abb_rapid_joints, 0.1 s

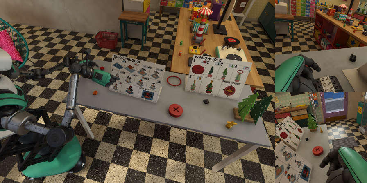R joints 78 58 -34 110 -143 98 -71, 609 -347 335, 68 24 -70, 34 -94 0, 29, tips 15 16 124, 15 77 125, 7 43 74, -10 40 66, -21 39 60. L joints 46 20 -35 105 10 -70 90, 644 45 112, 41 -60 -69, -84 -54 -3, 52, tips 15 -1 124, 15 -92 126, 6 -43 74, -10 -40 66, -21 -39 59. Torso joints 191. Base. Camera 320 -923 929, 42 51 -75, 78 -63 1
T_ROB_R: MoveAbsJ [77.6,58.4,-33.6,109.5,-143.2,97.7,-71.3], vmax, fine, tool0;
T_ROB_R: g_MoveTo 28.8;
T_ROB_R: Set_thumb [15.1,16.4,124.3];
T_ROB_R: Set_index [14.7,77.2,125.3];
T_ROB_R: Set_middle [6.6,43.1,73.8];
T_ROB_R: Set_ring [-10.2,39.8,66.1];
T_ROB_R: Set_little [-21.3,39.4,59.7];
T_ROB_L: MoveAbsJ [46.3,20.5,-35.0,104.8,10.0,-69.5,90.2], vmax, fine, tool0;
T_ROB_L: g_MoveTo 52.0;
T_ROB_L: Set_thumb [15.0,-0.8,124.4];
T_ROB_L: Set_index [14.6,-92.4,125.7];
T_ROB_L: Set_middle [6.3,-43.2,74.0];
T_ROB_L: Set_ring [-10.0,-40.3,65.9];
T_ROB_L: Set_little [-21.4,-39.0,59.2];
Set_torso [190.6];
Set_base [0.0,0.0,0.0];

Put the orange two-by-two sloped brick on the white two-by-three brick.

T_ROB_R: g_MoveTo 28.9;
T_ROB_R: Set_thumb [15.1,16.7,124.3];
T_ROB_R: Set_middle [6.6,43.2,73.9];
T_ROB_R: Set_ring [-10.2,39.7,66.0];
T_ROB_R: Set_little [-21.0,39.5,59.7];
T_ROB_L: MoveAbsJ [45.9,17.4,-39.3,111.5,3.5,-79.2,96.2], vmax, fine, tool0;
T_ROB_L: Set_thumb [14.9,-0.3,124.4];
T_ROB_L: Set_index [14.6,-92.6,125.6];
T_ROB_L: Set_middle [6.3,-43.2,73.5];
T_ROB_L: Set_ring [-9.6,-40.3,66.0];
T_ROB_L: Set_little [-20.8,-38.9,58.6];
Set_base [0.1,0.0,0.0];
